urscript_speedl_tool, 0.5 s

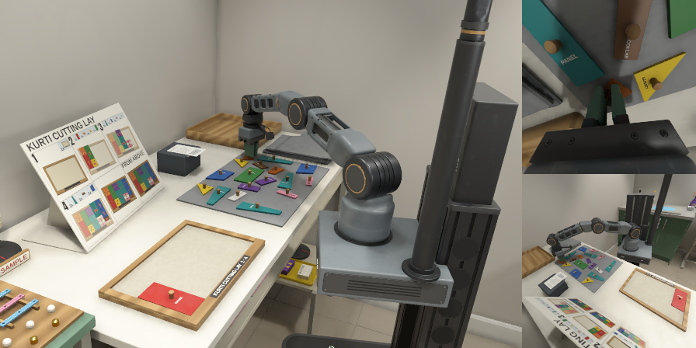R -6 620 1666, 0 100 0, -62 0 -78, 11. Base. Camera 651, 2 39 92, 100 -5 0

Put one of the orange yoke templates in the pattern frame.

speedl(in_tool([0.002, 0.004, -0.042, 0.00, 0.00, 0.00]), a=5)
rq_move(254)
set_base([0.000, 0.000, 0.000])
